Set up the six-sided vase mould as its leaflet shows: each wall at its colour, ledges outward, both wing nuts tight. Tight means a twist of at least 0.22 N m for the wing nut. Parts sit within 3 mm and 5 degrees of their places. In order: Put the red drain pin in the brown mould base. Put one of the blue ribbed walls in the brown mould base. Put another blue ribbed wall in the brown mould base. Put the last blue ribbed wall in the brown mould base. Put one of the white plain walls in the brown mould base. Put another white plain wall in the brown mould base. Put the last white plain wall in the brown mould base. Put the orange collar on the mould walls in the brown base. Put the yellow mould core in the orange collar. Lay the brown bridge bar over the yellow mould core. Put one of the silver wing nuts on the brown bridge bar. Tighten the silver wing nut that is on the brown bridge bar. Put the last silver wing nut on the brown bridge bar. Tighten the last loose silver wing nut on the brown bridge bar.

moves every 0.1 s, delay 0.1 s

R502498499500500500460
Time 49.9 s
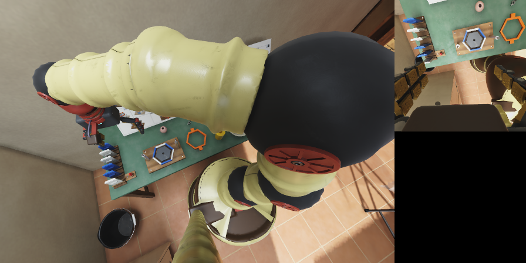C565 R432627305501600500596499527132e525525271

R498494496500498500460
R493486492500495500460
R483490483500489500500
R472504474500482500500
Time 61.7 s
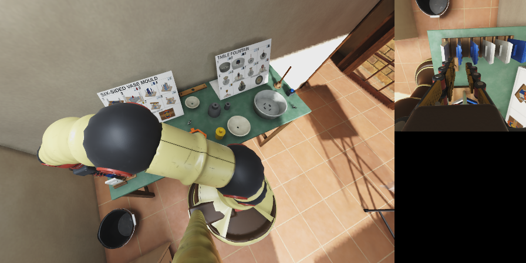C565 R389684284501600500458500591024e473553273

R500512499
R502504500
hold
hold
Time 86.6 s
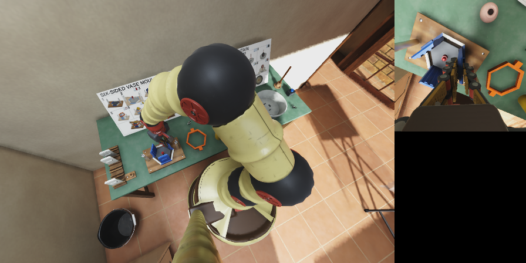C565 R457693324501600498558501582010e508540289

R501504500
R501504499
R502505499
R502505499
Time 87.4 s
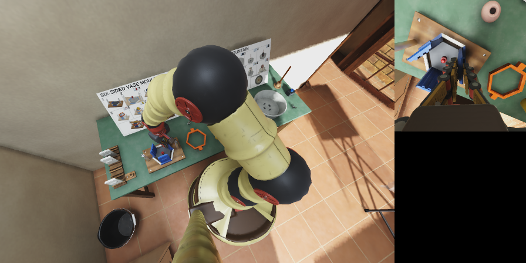C565 R457696324501600498558501582010e506541290

hold
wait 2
R501498500500500500514
R501498500500500500513
hold
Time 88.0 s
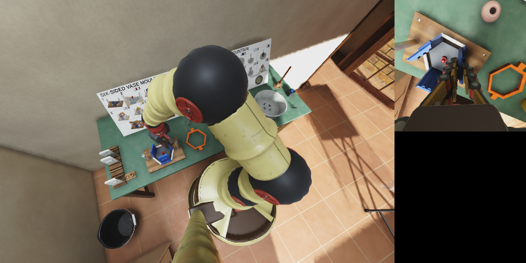C565 R457696324501600498558501582010e506541290

hold
hold
hold
hold
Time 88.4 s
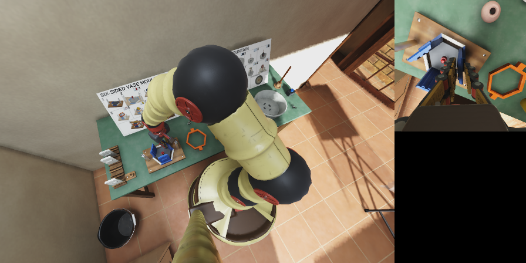C565 R457696324501600498558501582023e506541290

hold
hold
R502487499
R500473498500499500500
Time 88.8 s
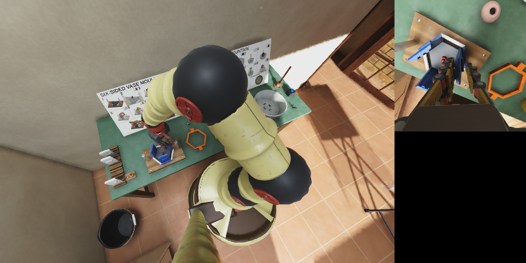C565 R457696324501600498558501582023e507541290

R493460493500496500503
R484458486500492500500
R472467477500487500500
R461480471500484500500
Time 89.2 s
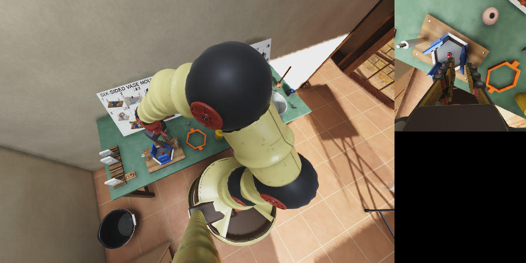C565 R452681320501600499552500586023e512535283

R456492466500482500503
R454497465500480500497
R455499464499479501500
R456499464499478501500
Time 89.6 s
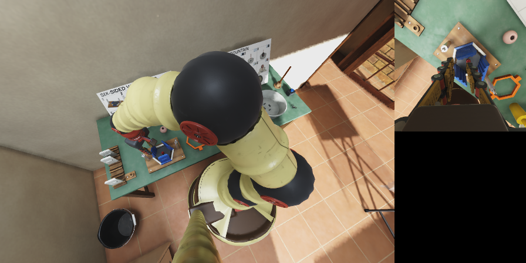C565 R438678309502600500532499595026e506536280

R456498464499478502500
R455498464500477502500
R455499464500478501500
R455500464500478501500
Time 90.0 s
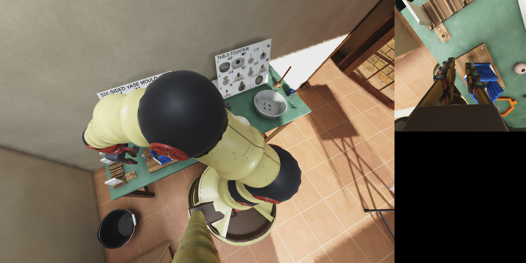C565 R418678294501600501498499600021e493541275

R455500464499480501500
R456501465499481502500
R459508467499483502500
R464515471499485501500
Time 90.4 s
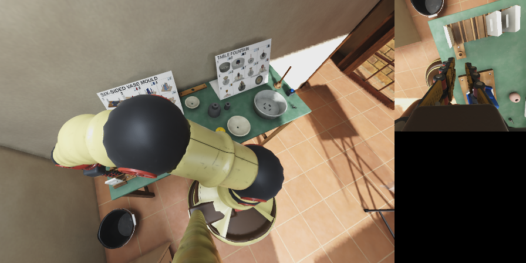C565 R400679280501600501471500596021e482547270

R476521480499489501500
R488521490500494501500
R499513497500497502500
R502504499
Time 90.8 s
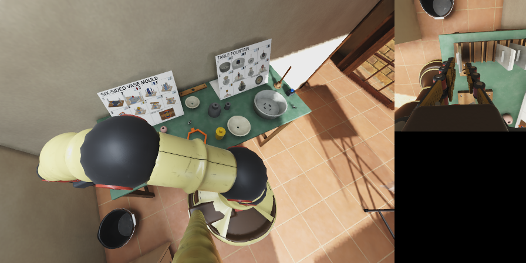C565 R392687274501600501459500591021e475553269

hold
hold
hold
hold
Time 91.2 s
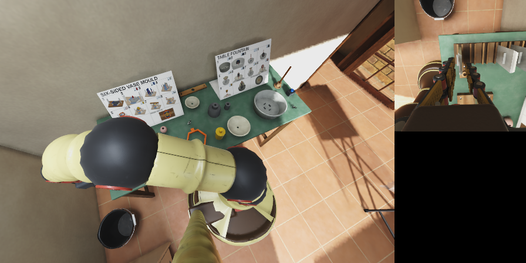C565 R391687274500600500458500591021e474553269

R502509501
R504519501
R505526501
R502522500500500500500
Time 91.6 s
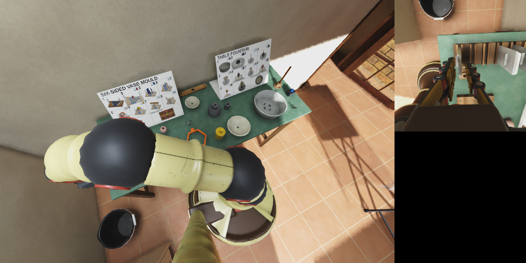C565 R392693274500600500458500591021e472556269

R502513500
R501504499
hold
R502498499500500500479
